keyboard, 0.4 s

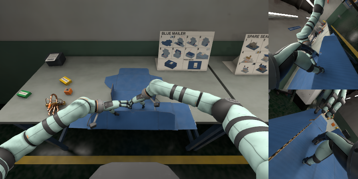R 16 580 372, -1 100 1, -100 -1 1, 62, tips 12 1 104, 17 75 105, 3 75 105. L -60 505 303, 47 87 17, -82 50 -29, 61, tips 15 -4 105, 17 -78 105, 3 -78 105. Base. Head 0 45. Camera 1444, 0 74 67, 100 0 0

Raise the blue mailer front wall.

R> x15 thumb 0 -5 0 index 0 3 0 L> r3 s7 z3 thumb -2 4 -1
